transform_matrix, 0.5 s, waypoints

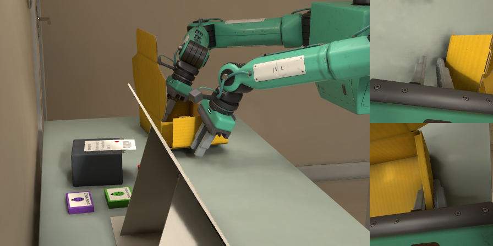R 633 -114 23, 47 2 -88, 5 -100 1, 9. L 621 230 32, 37 -28 -88, 6 -94 33, 20. Base. Camera 1025 1624 495, -25 -93 -26, -97 26 0
right matrix: 0.882 0.052 0.469 0.633 0.049 -0.999 0.018 -0.114 0.469 0.008 -0.883 0.023; gripper: 0.009
left matrix: 0.926 0.061 0.373 0.621 0.175 -0.943 -0.282 0.230 0.335 0.326 -0.884 0.032; gripper: 0.020
base: 0.000 0.000 0.000

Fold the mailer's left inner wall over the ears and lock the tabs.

right matrix: 0.874 0.047 0.483 0.634 0.047 -0.999 0.013 -0.114 0.483 0.012 -0.875 0.019; gripper: 0.007
left matrix: 0.908 0.055 0.415 0.622 0.194 -0.933 -0.302 0.196 0.371 0.355 -0.858 0.049
base: 0.000 0.000 0.001
